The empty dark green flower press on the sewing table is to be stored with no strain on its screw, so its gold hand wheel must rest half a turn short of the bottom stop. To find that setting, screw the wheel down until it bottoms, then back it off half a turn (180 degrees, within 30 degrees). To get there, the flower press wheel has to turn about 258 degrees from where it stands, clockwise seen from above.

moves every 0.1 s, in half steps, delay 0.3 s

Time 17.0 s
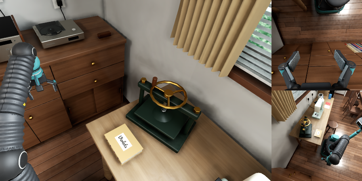C545 R401650388500600500418500443096e414626299

hold
R506498499500498498500
R516494499501494496492
R538484495504488491500
R562476493505482483484
R583466489506474477500
R598462487507470473475
R607456483505468470500
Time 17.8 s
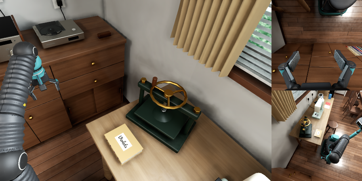C545 R407648388505600502422505438096e415626298

R609456481504468468489
R611456482502468468500
R611454480500468465496
R611452480498470465500
R610452479498470465500
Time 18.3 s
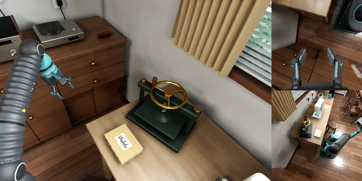C545 R433638384527596511445524420063e417625292

R607454481496472465500
R607456483495472462500
R605456485495472462500
R605456485493474462500
R602460488491476462500
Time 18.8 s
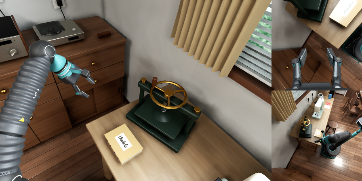C545 R461626378550585519478534409059e417625285

R597462491489476461500
R593464493489478461500
R590466496489478461500
R585468501487480461500
R582472507485482459500
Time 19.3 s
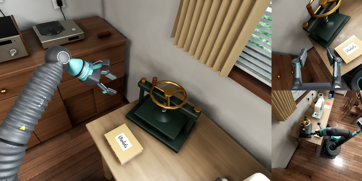C545 R485616375567569526507529405059e417625282

R573478511485484461500
R561482511488486465500
R543488510491490474500
R527494509493494482500
R515498507496496489500
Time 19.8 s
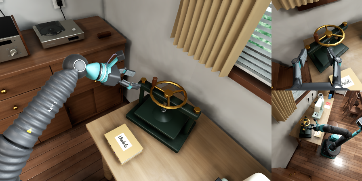C545 R507609376582548531530510405059e417625282

hold
hold
R500500502
R508506503
R517514507500500500492
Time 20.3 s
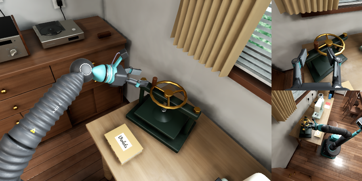C545 R514607377586537534536500407059e417625283

R532524514
R543530520500500500481
R551532524
R549526521500500500478
R542520516
R526512511
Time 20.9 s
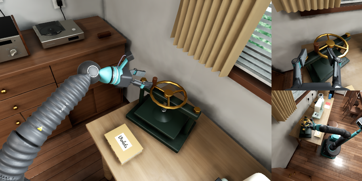C545 R519610379586537534536500407059e420625286

R513506504
hold
hold
R500500500500500500464
hold
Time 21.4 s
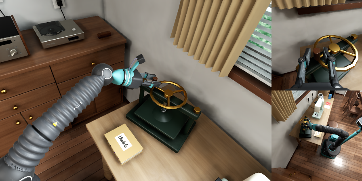C545 R529616384586538534536500407036e424625291

hold
hold
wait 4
R500500500
hold
hold
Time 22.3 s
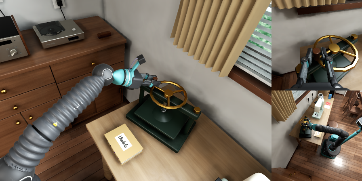C545 R529616384586537534537500407019e424625291

hold
R508500512
R522500526
R547500541
R569500543
R584500532
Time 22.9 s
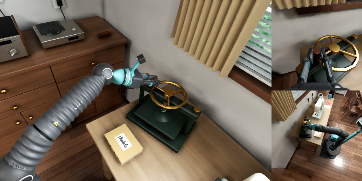C545 R530616385587538533535500406019e424625292

R593500515
R592500495
R592500476
R584500454
R573500436
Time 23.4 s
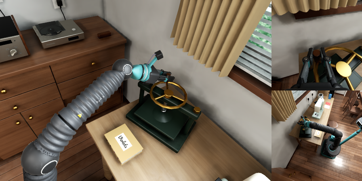C545 R548616392586538533536500407019e437629305

R555500412
R532500402
R501500396
R473500404
R448500415
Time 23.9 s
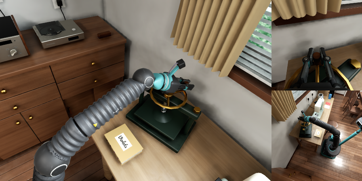C545 R565616380587537533536500407018e445631305

R433498431
R418498446
R413498466
R407498485
R406498505
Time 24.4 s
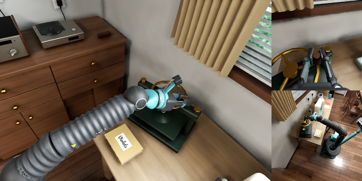C545 R556616357587537533536500407018e430626291

R407498528
R414498547
R429498566
R444498583
R470498598502494500500
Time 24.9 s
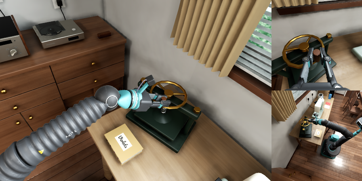C545 R535616357587537532534500406019e414625280

R497498605
R523498598
R547500588
R565500569
R575500555
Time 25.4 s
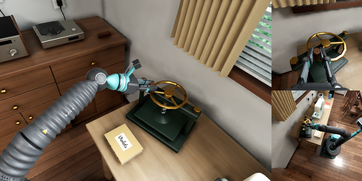C545 R526616378587538532534500406019e419625285

R581500533
R584500518
R569500502
R545500496
R525500495
